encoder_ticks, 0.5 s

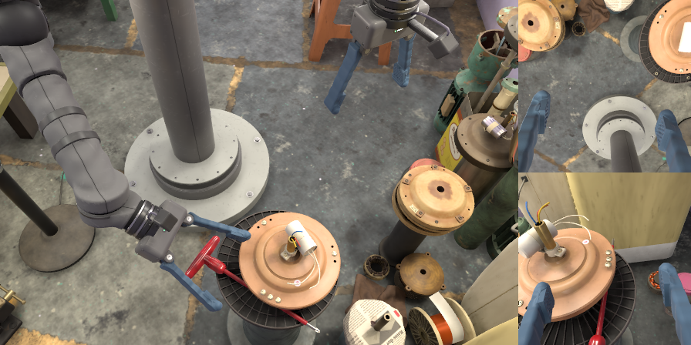R joints 6 14 0 64 88 -40 -71, 593 -262 599, 75 43 -51, 51 -86 2, 124. L joints 53 16 -58 81 95 -127 82, 562 73 807, 0 0 -100, -23 -97 0, 124. Camera 833 -390 1316, -42 35 -83, 64 77 0
2113,2202,2050,2778,3054,1590,1245,124,2647,2225,1393,2972,3134,608,2986,124

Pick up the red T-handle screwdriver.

1980,2040,2244,2892,2850,1596,1292,124,2647,2225,1393,2972,3134,608,2986,124
